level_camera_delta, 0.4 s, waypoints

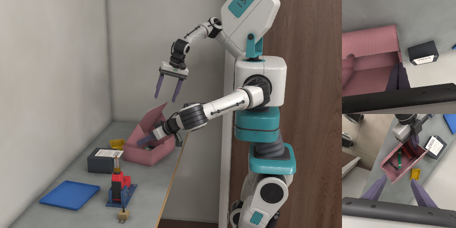R -30 466 1760, -30 95 10, -94 -28 -19, 77. L -143 650 1637, -74 54 40, -48 0 -88, 2. Base. Camera 757, 0 30 95, 100 0 0

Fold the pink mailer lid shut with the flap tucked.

R434500496467561503501 L500501500500500500498 B500500500
